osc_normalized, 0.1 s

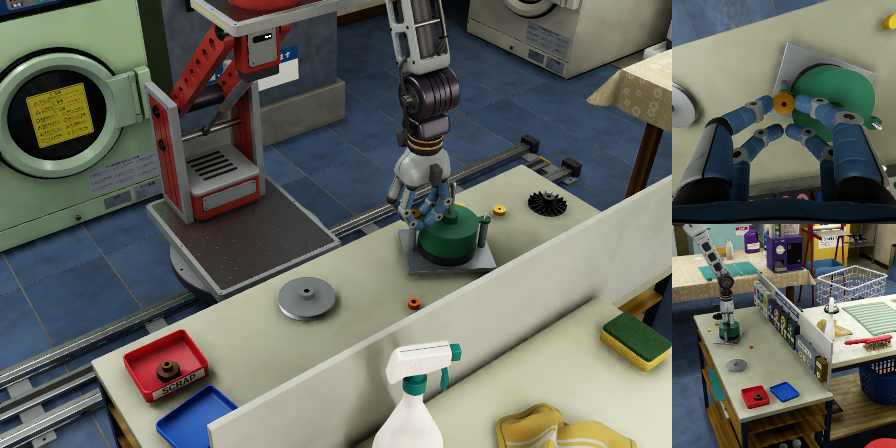R 763 -34 103, 0 1 -100, 19 98 1, 21, tips 18 -18 146, 18 19 146, -18 9 144, -18 -8 144. Base. Camera 1548 -766 911, -65 45 -61, 57 82 0

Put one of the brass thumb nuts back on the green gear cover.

[0.001, 0.002, -0.011, 0.000, 0.000, 0.000, 0.91, 0.000, 0.000, 0.000, 0.000, 0.000, 0.000, 0.000, 0.000, 0.000, 0.000, 0.000, 0.000, 0.000, 0.000, 0.000]
